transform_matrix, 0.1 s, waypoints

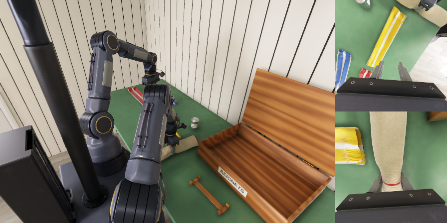R 409 179 28, 0 0 -100, 0 -100 0, 46. L 452 462 262, 0 0 -100, -94 -34 0, 41. Base. Camera -9 -464 794, 44 71 -55, 85 -53 -1
right matrix: 1.000 -0.005 -0.005 0.409 -0.005 -1.000 0.002 0.179 -0.005 -0.002 -1.000 0.028; gripper: 0.046
left matrix: 0.336 -0.942 -0.002 0.452 -0.942 -0.336 -0.004 0.462 0.003 0.003 -1.000 0.262; gripper: 0.041
base: 0.000 0.000 0.000

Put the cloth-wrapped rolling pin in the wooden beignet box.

right matrix: 1.000 -0.006 -0.004 0.408 -0.006 -1.000 0.001 0.179 -0.004 -0.001 -1.000 0.028; gripper: 0.039
left matrix: 0.336 -0.942 -0.001 0.453 -0.942 -0.336 -0.004 0.462 0.003 0.002 -1.000 0.262
